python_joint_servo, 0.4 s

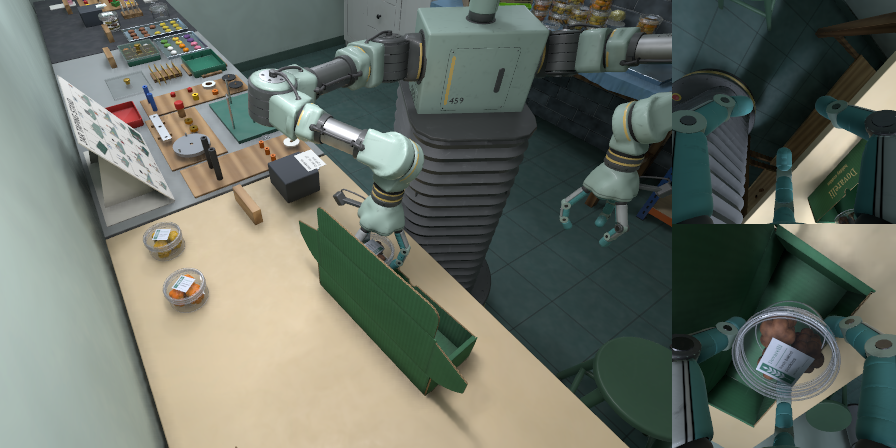R joints 101 49 -104 112 -129 105 82, 487 -281 141, 11 -15 -98, -59 78 -19, 83, tips 0 -49 147, 43 25 146, -43 25 147. L joints 118 44 -121 125 -112 76 65, 447 193 164, 19 -4 -98, 97 13 19, 70, tips 0 43 145, 37 -21 145, -37 -21 145. Torso joints 325. Base. Camera 1039 -350 805, -70 0 -72, 1 100 -2
right.servo_j([1.755, 0.853, -1.809, 1.947, -2.245, 1.837, 1.433])
right.gripper.move(0.083)
right.move_thumb(0.000, -0.049, 0.147)
right.move_index(0.043, 0.025, 0.146)
right.move_middle(-0.043, 0.025, 0.147)
left.servo_j([2.057, 0.759, -2.112, 2.189, -1.962, 1.335, 1.131])
left.gripper.move(0.070)
left.move_thumb(0.000, 0.043, 0.145)
left.move_index(0.037, -0.021, 0.145)
left.move_middle(-0.037, -0.021, 0.145)
torso.move(0.325)
base.move(0.000, 0.000, 0.000)

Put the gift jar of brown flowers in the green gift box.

right.servo_j([1.717, 0.533, -1.804, 1.488, -2.170, 1.781, 1.320])
right.gripper.move(0.068)
right.move_thumb(0.000, -0.034, 0.145)
right.move_index(0.020, 0.007, 0.140)
right.move_middle(-0.029, 0.017, 0.145)
left.servo_j([2.059, 0.761, -2.112, 2.190, -1.961, 1.335, 1.130])
left.move_middle(-0.038, -0.021, 0.145)
